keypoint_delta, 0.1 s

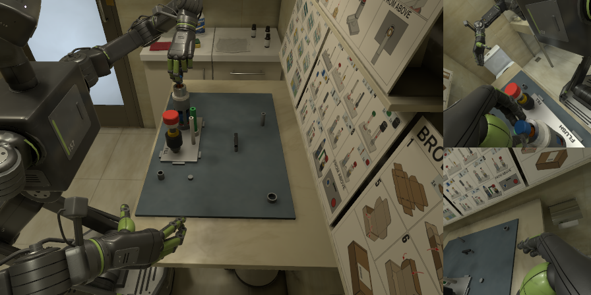R -141 493 341, 1 45 89, 96 24 -13, 96, tips 15 -12 123, 21 106 124, 4 106 125, -13 107 122, -28 104 102. L -141 452 847, -3 100 -2, 21 3 98, 16, tips 14 -29 124, 24 -60 125, 6 -60 125, -10 -43 56, -22 -42 50. Base. Camera 674, 0 67 74, 100 0 0

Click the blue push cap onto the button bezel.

R500500500t500500500 L498502499499499487505500516t502481494i497510497m499509496r500500500l501501501 B500500500
